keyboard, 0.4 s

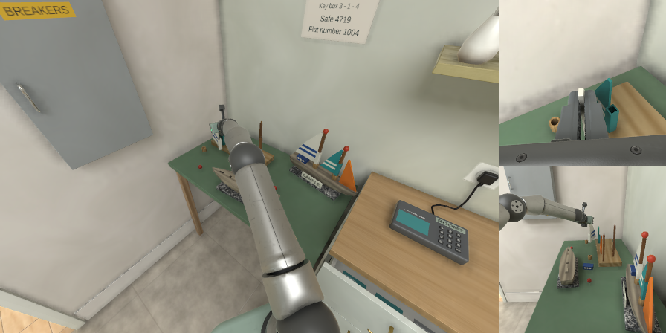R -179 517 927, -41 41 82, 89 0 45, 4. Head -19 41. Camera 1525, 0 66 75, 100 0 0

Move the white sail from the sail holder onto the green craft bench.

> a1 f17 w4 e1 x4
